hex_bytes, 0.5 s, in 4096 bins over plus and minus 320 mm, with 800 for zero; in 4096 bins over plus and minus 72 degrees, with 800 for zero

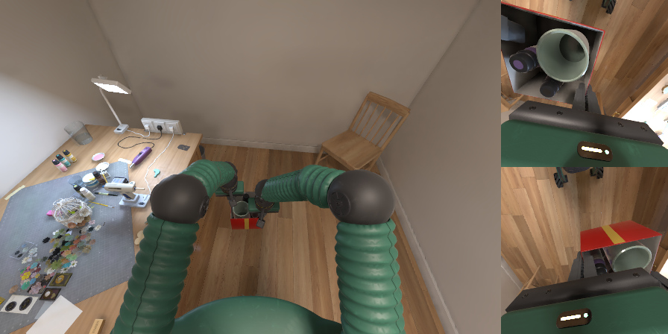R 48 749 404, -1 97 23, -100 0 -3, 2. L -82 751 478, -1 98 22, -100 0 -3, 2. Base. Head 0 48. Camera 1767, 0 75 67, 100 0 0

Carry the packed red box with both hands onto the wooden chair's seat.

800800800800800800FF8800800800800800800FFEBF36E37E5800800
